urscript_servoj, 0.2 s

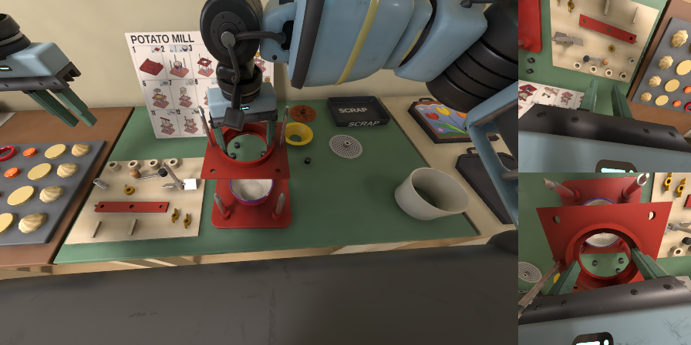R joints 131 12 -90 94 -78 92 -105, 465 6 167, 0 -1 -100, -13 99 -1, 94. L joints 133 58 -85 100 101 -106 44, 496 334 224, -1 -1 -100, 0 100 -1, 26. Torso joints 382. Base. Head -4 56. Camera 194 -5 451, 55 -4 -83, -7 -100 0
servoj([2.2844, 0.2104, -1.5757, 1.6421, -1.3652, 1.6048, -1.8341]) # right
rq_move(38) # right
servoj([2.3190, 1.0116, -1.4754, 1.7444, 1.7658, -1.8428, 0.7692]) # left
rq_move(194) # left
set_torso([0.382])
set_base([0.000, 0.000, 0.0000])
set_head([-0.0655, 0.9839])

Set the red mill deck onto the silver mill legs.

servoj([2.2871, 0.2123, -1.5723, 1.6495, -1.3626, 1.6071, -1.8295]) # right
rq_move(31) # right
servoj([2.3191, 1.0119, -1.4753, 1.7462, 1.7662, -1.8428, 0.7708]) # left
set_head([-0.0648, 0.9820])
